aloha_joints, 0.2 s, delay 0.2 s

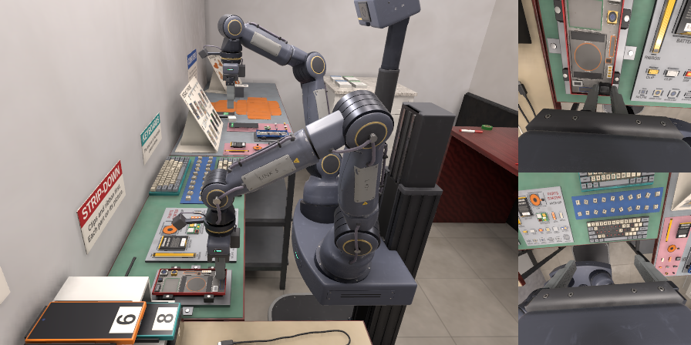R joints -12 11 16 63 -23 114 20, 395 -206 325, 0 0 -100, 0 -100 0, 110. L joints -10 12 -17 107 -16 60 1, 403 281 40, 0 -4 -100, -1 -100 4, 22. Torso joints 373. Base. Camera 355 907 604, -5 -90 -44, -100 4 3
[-0.181, 0.216, -0.304, 1.869, -0.283, 1.044, 0.019, 0.20, -0.208, 0.200, 0.277, 1.093, -0.399, 1.995, 0.345, 1.00, 0.373, 0.000, 0.000, 0.000]

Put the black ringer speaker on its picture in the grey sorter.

[-0.205, 0.194, -0.293, 1.854, -0.286, 1.088, 0.044, 0.18, -0.208, 0.200, 0.277, 1.093, -0.399, 1.995, 0.345, 1.00, 0.373, 0.000, 0.000, 0.000]
